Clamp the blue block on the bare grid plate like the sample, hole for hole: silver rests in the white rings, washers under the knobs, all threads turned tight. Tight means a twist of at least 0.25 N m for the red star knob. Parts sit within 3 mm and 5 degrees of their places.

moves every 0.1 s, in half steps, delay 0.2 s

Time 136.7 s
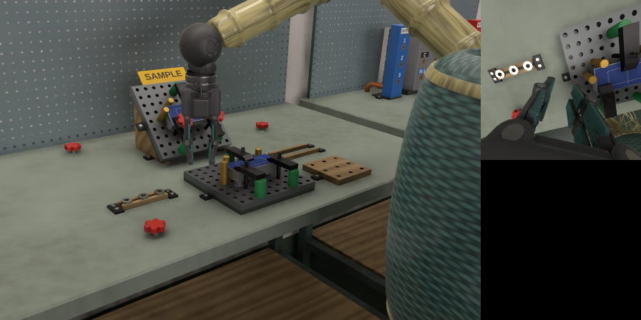C521 R479595501500600498600500507033e577498561

R447516490501536502500
R447516490501536502500
R448518489501536502500
R448520489501534502500e461516468
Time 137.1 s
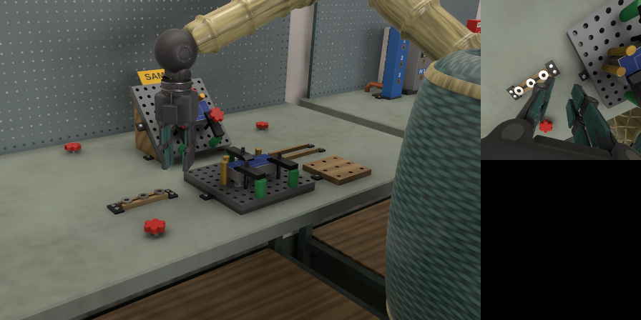C521 R467598499500600498598499480033e568499552

R451524490500534500500
R455528494500532500500
R464526495501528502500
R477522493501522502500
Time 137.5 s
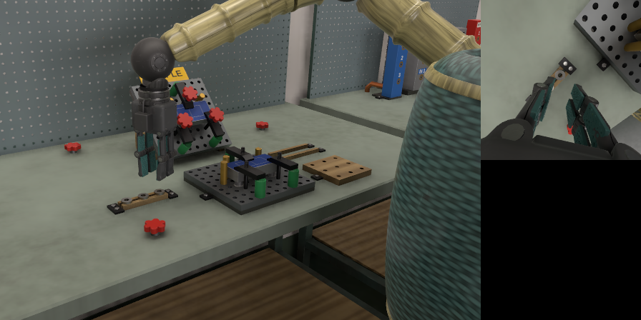C521 R456603496500600498589499454033e558502545

R488518497501516502500
R496514500500510500500
R500508500
R500504500501502502500
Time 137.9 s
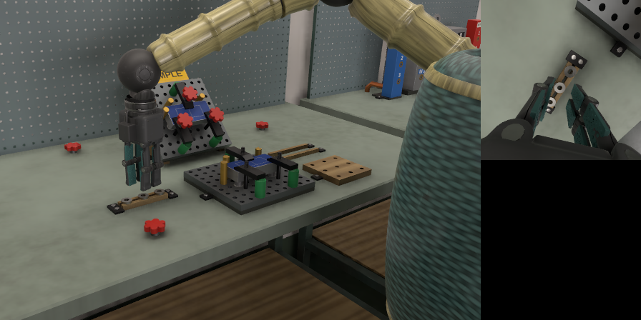C521 R450608495499600498580499439033e553504540

hold
hold
hold
hold
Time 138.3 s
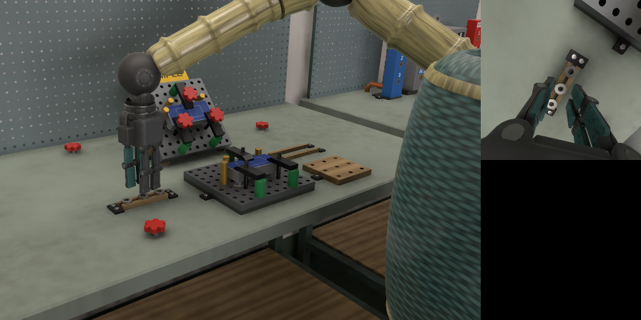C521 R450609495499600498578500437033e553504539

hold
R500514500
R498526501
R498528501
R500520500
R502512499
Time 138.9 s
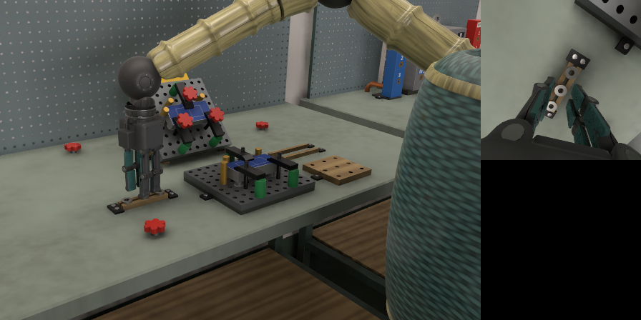C521 R450611496499600498578500437033e552505539

R500506500
R500504500
R500502500498500501467
hold
